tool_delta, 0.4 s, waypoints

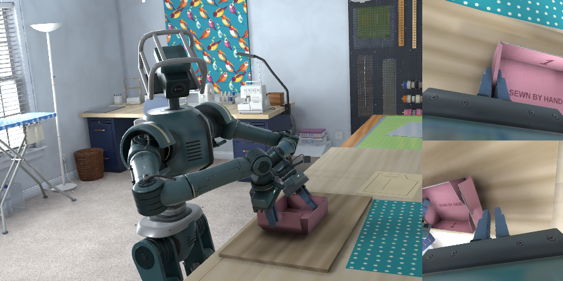R 138 551 1412, 18 93 31, -45 36 -82, 10. L 300 604 1663, 56 76 -32, -48 -2 -88, 6. Base. Camera 639, -2 21 98, 100 8 0

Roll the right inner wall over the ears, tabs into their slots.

R500487538516503501521 L496499507500503500494 B500500500
